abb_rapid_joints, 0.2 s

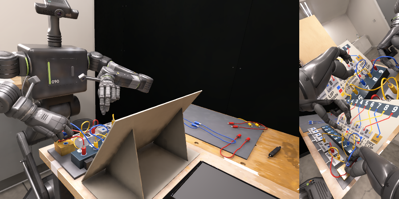R joints 79 69 -78 116 102 -47 20, 417 -165 946, -27 44 -86, 86 50 -1, 6, tips 15 35 124, 24 55 125, 7 57 125, -10 43 56, -22 42 51. L joints 73 31 -72 125 13 -61 68, 488 -47 1035, 51 -40 -76, -66 39 -64, 26, tips 15 -26 124, 23 -67 125, 6 -68 125, -10 -40 66, -21 -39 60. Torso joints 260. Base. Camera 998 -425 1292, -59 74 -32, 76 64 8
T_ROB_R: MoveAbsJ [79.0,68.6,-78.1,116.1,102.2,-47.1,20.4], vmax, fine, tool0;
T_ROB_R: g_MoveTo 6.1;
T_ROB_R: Set_thumb [15.3,34.6,124.0];
T_ROB_R: Set_index [24.5,54.9,125.4];
T_ROB_R: Set_middle [6.7,56.6,124.8];
T_ROB_R: Set_ring [-9.9,43.0,55.6];
T_ROB_R: Set_little [-21.9,41.8,50.8];
T_ROB_L: MoveAbsJ [73.1,31.1,-72.3,124.6,13.1,-61.2,68.1], vmax, fine, tool0;
T_ROB_L: g_MoveTo 26.1;
T_ROB_L: Set_thumb [15.2,-26.3,124.2];
T_ROB_L: Set_index [23.4,-67.1,125.1];
T_ROB_L: Set_middle [6.3,-67.6,125.1];
T_ROB_L: Set_ring [-9.5,-40.3,66.0];
T_ROB_L: Set_little [-21.1,-39.3,59.9];
Set_torso [260.2];
Set_base [0.0,0.0,0.0];

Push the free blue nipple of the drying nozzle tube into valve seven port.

T_ROB_R: MoveAbsJ [77.3,68.2,-78.2,114.6,104.3,-46.3,18.1], vmax, fine, tool0;
T_ROB_R: g_MoveTo 0.0;
T_ROB_R: Set_thumb [16.8,47.6,120.0];
T_ROB_R: Set_index [22.4,47.1,122.6];
T_ROB_R: Set_middle [6.2,50.9,122.1];
T_ROB_R: Set_ring [-10.0,43.2,55.2];
T_ROB_R: Set_little [-21.5,41.8,50.9];
T_ROB_L: g_MoveTo 26.0;
T_ROB_L: Set_thumb [15.4,-26.3,124.3];
T_ROB_L: Set_index [23.4,-67.0,125.1];
T_ROB_L: Set_middle [6.3,-68.0,125.2];
T_ROB_L: Set_ring [-9.6,-40.3,65.2];
T_ROB_L: Set_little [-20.9,-39.3,59.9];
Set_base [0.0,0.1,0.0];
